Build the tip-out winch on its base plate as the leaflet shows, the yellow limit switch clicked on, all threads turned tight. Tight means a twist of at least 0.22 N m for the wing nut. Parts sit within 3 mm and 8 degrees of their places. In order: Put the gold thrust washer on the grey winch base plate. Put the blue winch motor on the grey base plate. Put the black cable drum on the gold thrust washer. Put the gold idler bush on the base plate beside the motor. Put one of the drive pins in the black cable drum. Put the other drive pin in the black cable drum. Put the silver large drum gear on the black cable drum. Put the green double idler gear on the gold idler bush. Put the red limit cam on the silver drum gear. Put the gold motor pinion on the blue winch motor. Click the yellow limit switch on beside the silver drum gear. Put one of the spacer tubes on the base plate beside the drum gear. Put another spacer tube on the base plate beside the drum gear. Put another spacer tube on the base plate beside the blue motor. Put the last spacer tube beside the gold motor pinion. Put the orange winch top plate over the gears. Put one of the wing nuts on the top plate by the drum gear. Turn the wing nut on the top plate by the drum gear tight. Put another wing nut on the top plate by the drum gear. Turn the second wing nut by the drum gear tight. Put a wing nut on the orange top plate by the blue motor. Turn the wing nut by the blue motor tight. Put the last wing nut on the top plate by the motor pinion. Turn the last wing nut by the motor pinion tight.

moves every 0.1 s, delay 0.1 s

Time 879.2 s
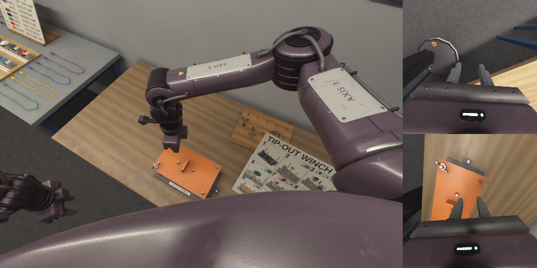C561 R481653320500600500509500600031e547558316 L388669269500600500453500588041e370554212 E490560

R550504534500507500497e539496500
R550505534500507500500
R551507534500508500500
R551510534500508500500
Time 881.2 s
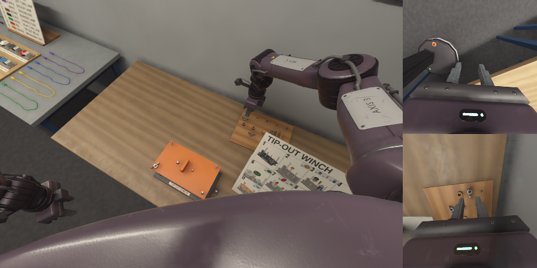C561 R558676374500600499548501588026e575568312 L388668268500600500453500588041e370554211 E490560

hold
hold
hold
R500499498
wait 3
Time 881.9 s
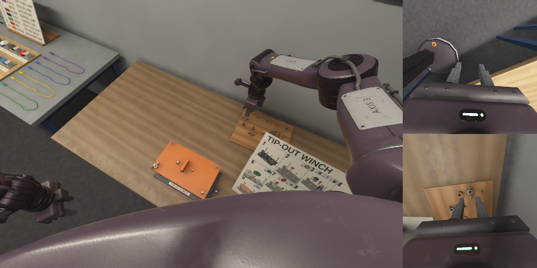C561 R558676374500600499548501587026e575568312 L388668268500600500453500588041e370554211 E490560

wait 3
R501508500501499500500
R500518501501498500500
R500525500500498500500
R500526500
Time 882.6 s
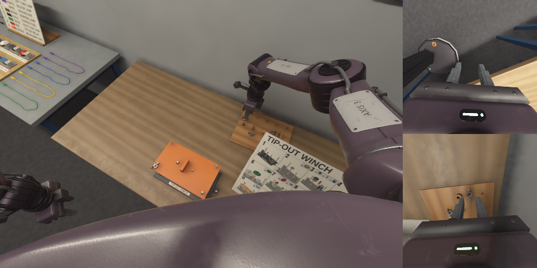C561 R557682375500600500547500588026e572571312 L387668268500600500453500588041e370554211 E490560

R500522499
R500514498e479515496
R501506498
hold
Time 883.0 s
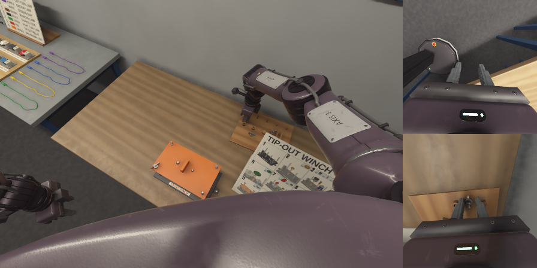C561 R558691375500600500546500589026e562580310 L388669268500600500453500588041e370554211 E490560

hold
R502498497500500500473
hold
hold
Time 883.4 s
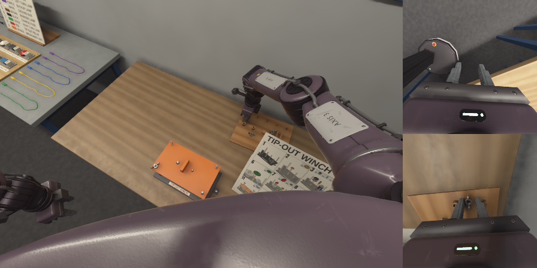C561 R558691375500600500546500589026e561580310 L388669268500600500453500588041e370554211 E490560

hold
hold
R501499498
hold
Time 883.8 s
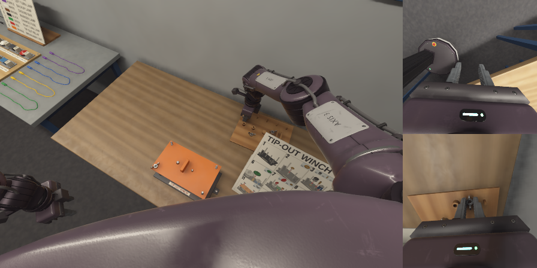C561 R558691375500600500546500589016e561580310 L388669268500600500453500588041e370554211 E490560

hold
R501499497
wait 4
R501499496
hold
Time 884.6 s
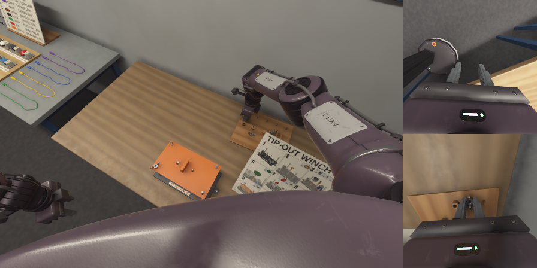C561 R557691375500600500546500589016e560580310 L388669268500600500453500588041e370554211 E490560

hold
hold
R501487496500499500500
R497473495500497500500
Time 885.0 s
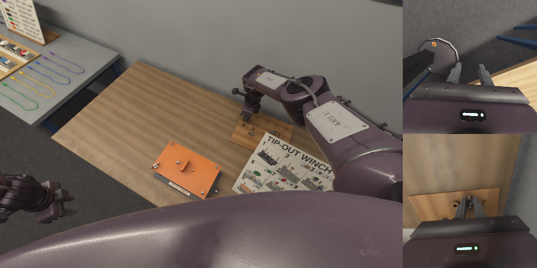C561 R557691375500600500546500589016e561580310 L388669268500600500453500588041e370554211 E490560

R485462494501491500500
R470460490500482500500
R456463486499475500500
R447469482499470500500
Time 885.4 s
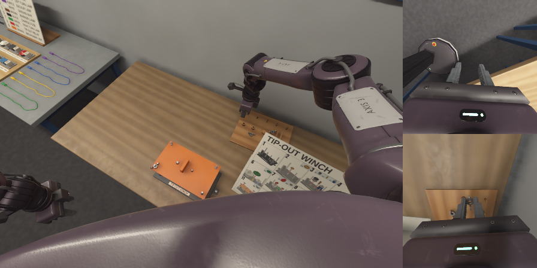C561 R550677373500600501533499595016e573567312 L387668268500600500453500588041e369554211 E490560

R443474479500467500500e483477507
R443477476500466500500
R444480473500465500500
R445483471499465500500
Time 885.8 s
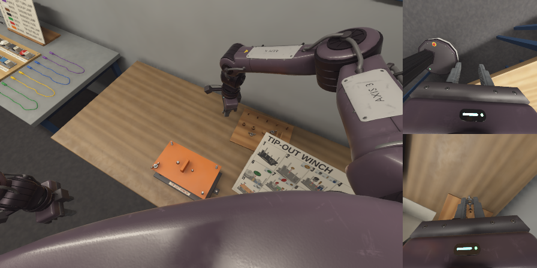C561 R526665364501600501484500599016e568556315 L388669268500600500453500588041e370554211 E490560

R446485469499465500500
R446486466500464501500e467485501
R447488463500464501500
R449490462500465500500
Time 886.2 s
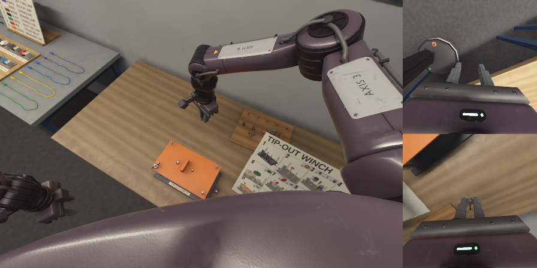C561 R501658351500600500435500576016e556550317 L388669268500600500453500588041e370554211 E490560

R453493461500466500500
R458495461500468500500
R465499466500473501500
R473503473499479501500
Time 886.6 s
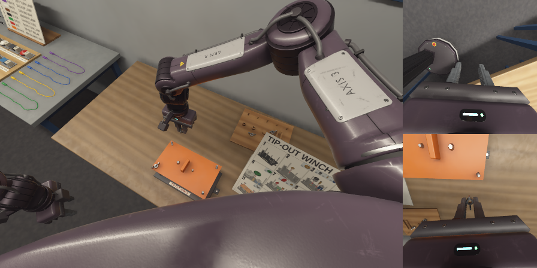C561 R480655335501600500406500533016e541547315 L388669268500600500453500588041e371554211 E490560

R485507483499487500500
R494510491500494500500
R499509496
R501505499
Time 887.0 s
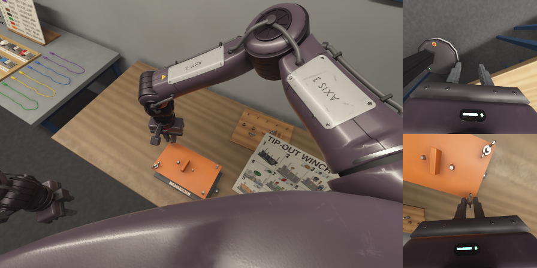C561 R471658327501600500401501511016e533548313 L388669269500600500453500588041e371554212 E490560

R501502499
hold
hold
hold
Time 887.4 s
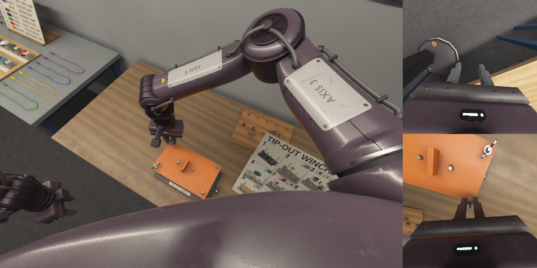C561 R471660327500600500401500511016e533549313 L388669269500600500453500588041e370554211 E490560

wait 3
R502499500
R502499501
hold
hold
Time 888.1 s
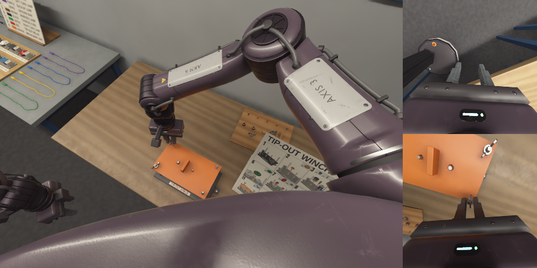C561 R471660327500600500401500511016e533549313 L388669269500600500453500588041e370554211 E490560

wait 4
R501500499
hold
R501501499
R501503500
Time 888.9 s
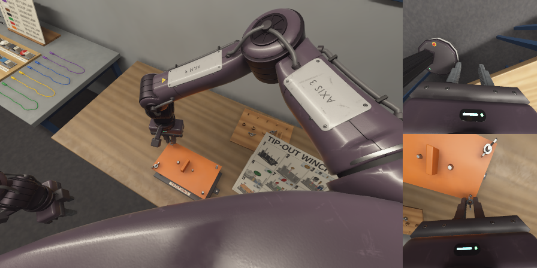C561 R471660327500600500401500512016e533550313 L388669269500600500453500588041e370554211 E490560

R501504499
R501504499
R501504499
R502504499
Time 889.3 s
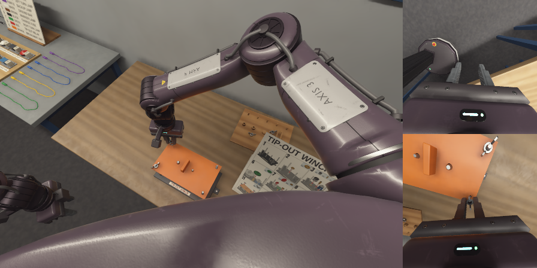C561 R471662327500600500401500512016e532551313 L388669269500600500453500588041e370554211 E490560

R502504499
R502503499
R501503499
R501504499
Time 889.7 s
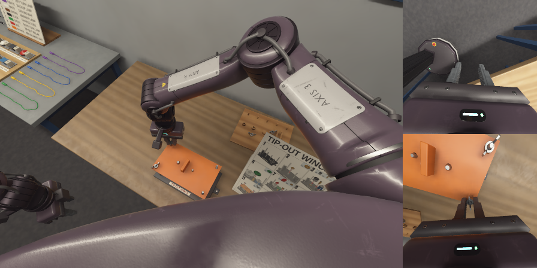C561 R471664327500600500401500511016e532552313 L388669269500600500453500588041e370554211 E490560

R501503499
hold
hold
R501500499500522500500e500505499
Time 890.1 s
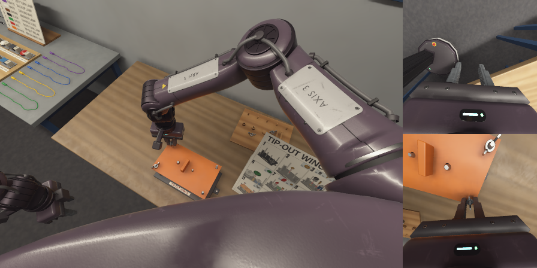C561 R471665328500600500401500512016e531553313 L388669269500600500453500588041e370554211 E490560

R501500499500545500500
R501500499500553501500
R501500499500554501500
R501500499500554500500
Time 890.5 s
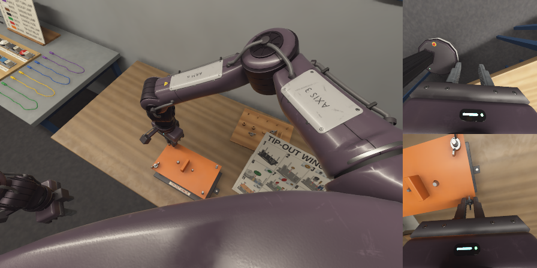C561 R471665327500600500427500568016e534557313 L388668269500600500453500588041e370554211 E490560

R501500499500550500522e503514498
R501500499500531500500
hold
hold
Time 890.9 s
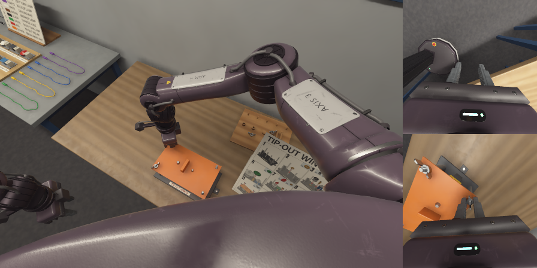C561 R471665328500600500477500597016e536563313 L388669269500600500453500588041e370554212 E490560

hold
hold
hold
hold
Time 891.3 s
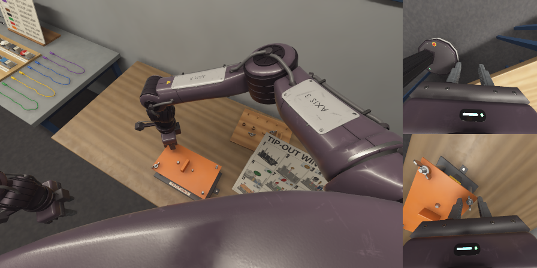C561 R471666328500600500476500597038e536563313 L388669269500600500453500588041e370554212 E490560

hold
hold
R493499500501498500500
R486499501501496500500
R486499502500495500500
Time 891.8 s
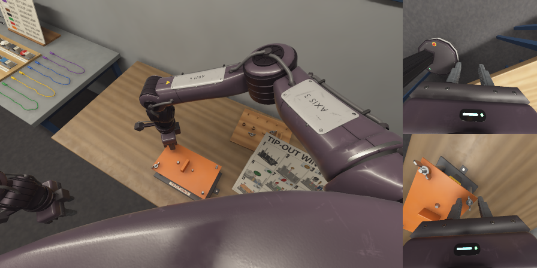C561 R469665328500600500475500597038e534563313 L388669269500600500453500588041e370554211 E490560

R489499504500494500500
R491499510500494501500
R494499516500495501500
R499499515500495500500
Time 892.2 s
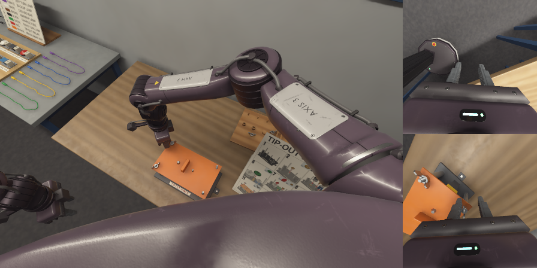C561 R464666329501600500468500595038e528564310 L388669269500600500453500588041e371554212 E490560

R504499512501495500500
R515499512501495500500
R525499512500494500500
R524499506500494500500
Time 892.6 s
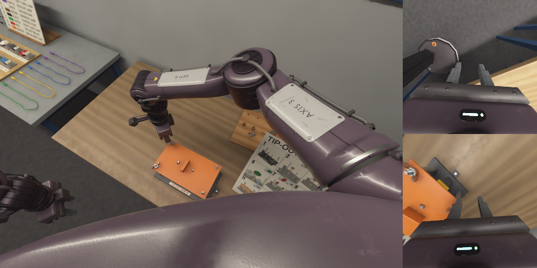C561 R464666336500600500461500592038e527563310 L388669269500600500453500588041e371554212 E490560

R518499499500495500500
R513500488500495500500
R510500482501494500500
R506500481500494500500
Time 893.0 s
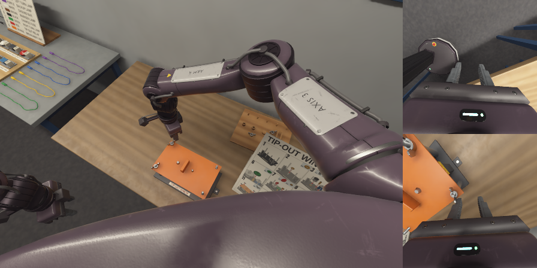C561 R472665336500600500452500588037e534561313 L388669268500600500453500588041e370554211 E490560

R500500484500495500500
R487499483500495500500e483500496
R478499481500494500500e474500493
R478499486500494500500
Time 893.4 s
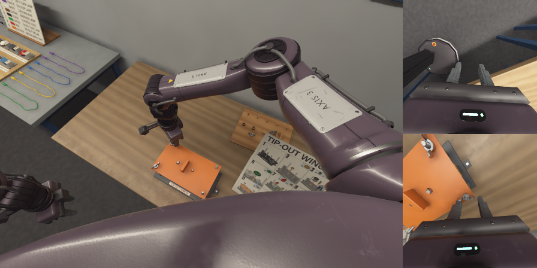C561 R471666330500600501445500584037e534561313 L388669268500600500453500588041e370554211 E490560

R483499496500495500500
R487499507500495500500
R489499513500495501500
R493499514500495501500
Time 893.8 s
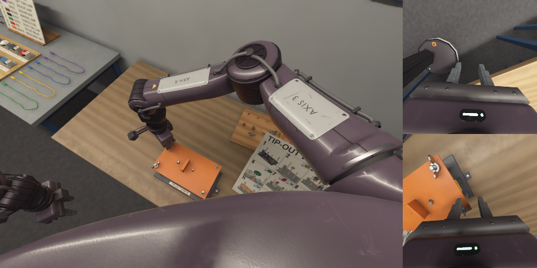C561 R464666327501600501439500579038e527561310 L388669269501600500453500588041e371554212 E490560

R500499512500495500500
R511499515500494500500
R520499518501494500500
R521499513501495501500
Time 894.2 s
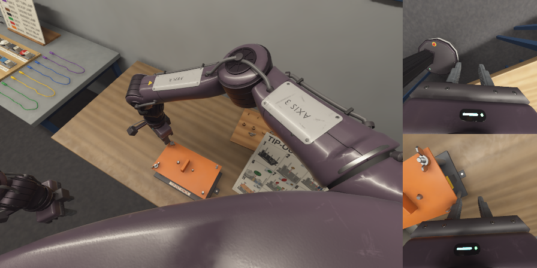C561 R463666334501600500432501573038e524561309 L388669269500600500453500588041e371554211 E490560

R517499504500495500500
R515499492500494500500
R515499485500494500500
R511500484500495500500
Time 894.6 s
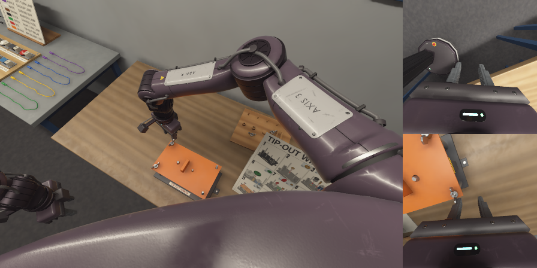C561 R470665336500600500426500567037e530559312 L388669268500600500453500588041e370554211 E490560

R505500485500495500500
R494499479500495500500
R485499475500494500500
R483500479499494500500
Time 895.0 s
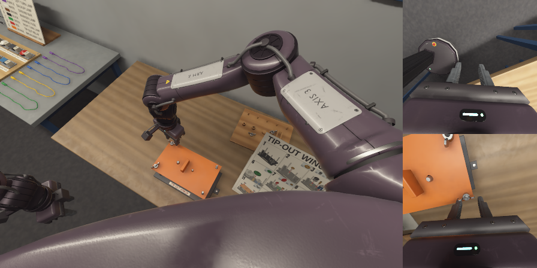C561 R471665330500600501421499561037e533558313 L388668268500600500453500588041e370554211 E490560

R485500490500495500500
R485499501500495500500
R484499507500494500500
R488499510500495501500
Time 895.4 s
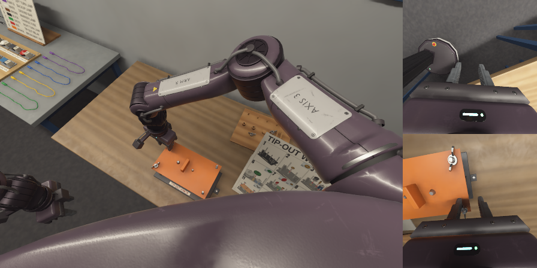C561 R465666325500600501416500555038e527559311 L388669269500600500453500588041e371554211 E490560

R495499511500495501500
R506499518500494500500
R513499524500495500500
R515499519501495500500
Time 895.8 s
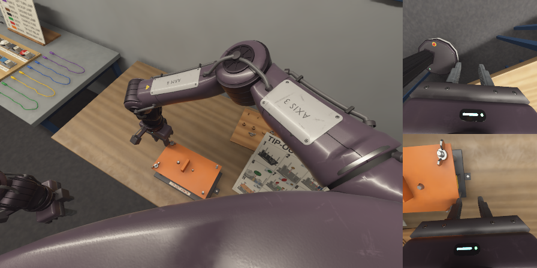C561 R461666331500600500411500546038e523559309 L388669269500600500453500588041e371554212 E490560

R515499508501494500500
R517499497500494500500
R520499492500495500500
R516499489500495500500
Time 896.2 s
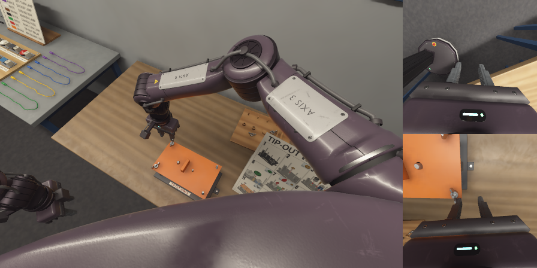C561 R467666335500600500408500539037e527558310 L388669268500600500453500588041e371554211 E490560

R510499486500495500500
R500499478500494500500
R493500471500494500500
R490500474500495500500
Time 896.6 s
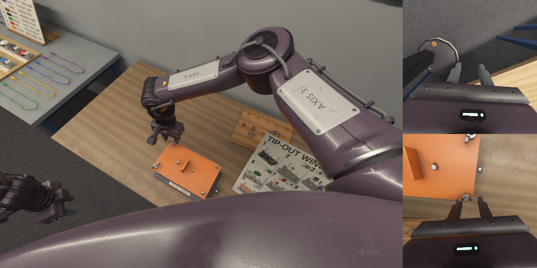C561 R470666331500600500406500533037e531556312 L388668268500600500453500588041e370554211 E490560

R490499485500495500500
R486499496500495500500
R482500502500494500500
R485499505500494500500
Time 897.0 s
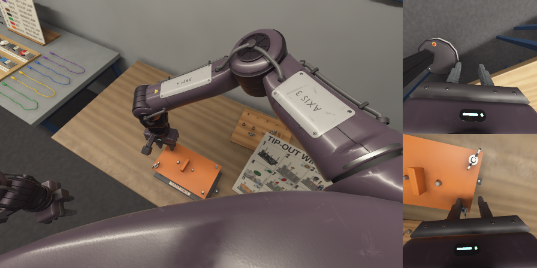C561 R466666323500600501403500525038e527556311 L388669269500600500453500588041e371554211 E490560

R491499508500495500500
R499499518500495500500e495509496
R505499526500495501500e498511499
R509499522500495501500e500506500
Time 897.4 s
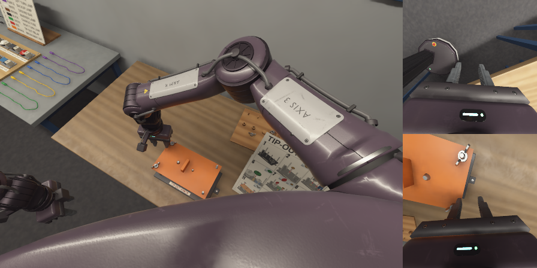C561 R460666326501600500401501516038e522558309 L388669269500600500453500588041e371554211 E490560

R511499511500494500500
R516500502501494500500
R521499498501495500500
R519499494500495500500
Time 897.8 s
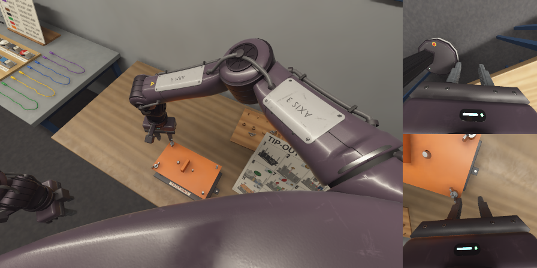C561 R464666333500600500400500507037e525559310 L388669269500600500453500588041e371554211 E490560

R514500490500495500500
R507500478500494500500
R502500470500494500500
R498499473500495500500
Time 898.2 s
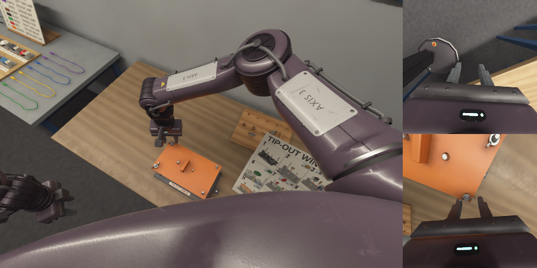C561 R469666329500600500400500499038e531557312 L388668268500600500453500588041e370554211 E490560

R497499484500495500500
R503499504
R509499518
R509499516
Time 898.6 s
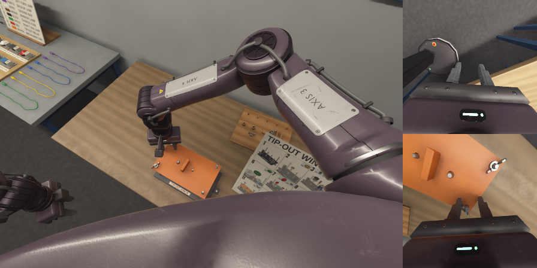C560 R469666324500600501400500492038e531556313 L388669269500600500453500588041e371554212 E490560

hold
hold
R501499498500500500462
hold
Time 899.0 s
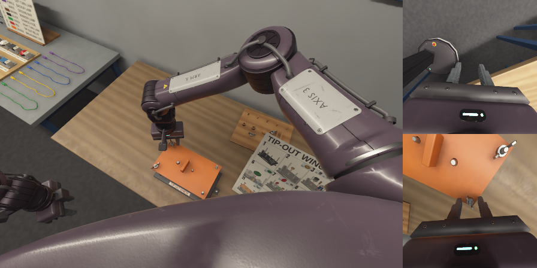C561 R471666327500600500400500492038e532556313 L388669268500600500453500588041e370554211 E490560

hold
hold
hold
hold
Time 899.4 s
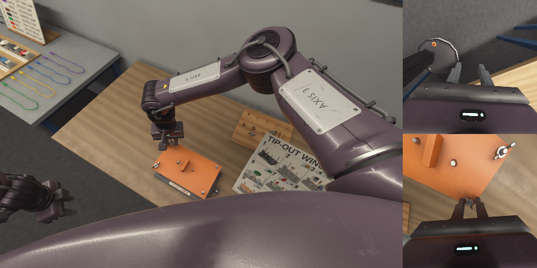C561 R471666328500600500400500492018e533556313 L388669269500600500453500588041e371554211 E490560

hold
hold
R501499499500514500500
R501499499500529500500
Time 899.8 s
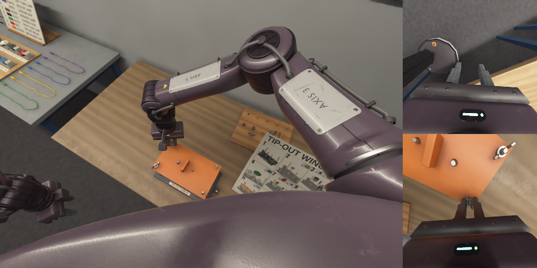C561 R471666328500600500400500495015e532556313 L388669269500600500453500588041e370554211 E490560

R501499499500534500500
R501499499500533500500e500509499
R501499499500533500500
R501499499500532501500
